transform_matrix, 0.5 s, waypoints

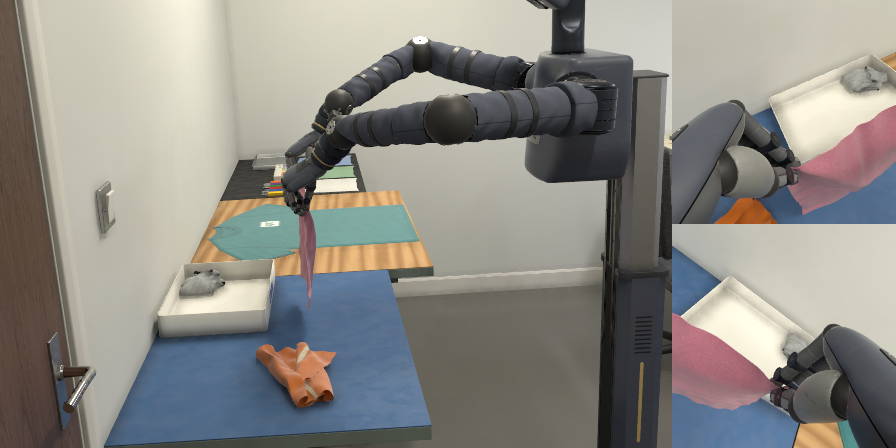R 667 -173 312, -1 7 -100, 100 8 0, 0, tips 15 44 124, 23 53 126, 4 46 125, -12 47 121, -28 49 109. L 660 49 312, -1 -38 -92, -100 2 0, 0, tips 13 -40 126, 21 -48 125, 4 -47 125, -12 -47 121, -27 -49 109. Base. Camera 556 1844 748, 2 -97 -26, -100 0 -6
right matrix: -0.082 0.997 -0.008 0.667 0.994 0.082 0.073 -0.173 0.074 -0.002 -0.997 0.312; gripper: 0.000; thumb: 0.015 0.044 0.124; index: 0.023 0.053 0.126; middle: 0.004 0.046 0.125; ring: -0.012 0.047 0.121; little: -0.028 0.049 0.109
left matrix: -0.022 -1.000 -0.011 0.660 -0.924 0.025 -0.382 0.049 0.382 0.002 -0.924 0.312; gripper: 0.000; thumb: 0.013 -0.040 0.126; index: 0.021 -0.048 0.125; middle: 0.004 -0.047 0.125; ring: -0.012 -0.047 0.121; little: -0.027 -0.049 0.109
base: 0.000 0.000 0.000

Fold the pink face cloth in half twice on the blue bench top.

right matrix: -0.081 0.997 -0.004 0.704 0.994 0.081 0.073 -0.175 0.073 0.002 -0.997 0.287; thumb: 0.016 0.061 0.117; index: 0.020 0.037 0.120; middle: 0.005 0.043 0.123
left matrix: -0.023 -1.000 -0.008 0.697 -0.928 0.024 -0.371 0.053 0.371 -0.001 -0.929 0.289; thumb: 0.017 -0.062 0.117; index: 0.020 -0.038 0.121; middle: 0.004 -0.042 0.122
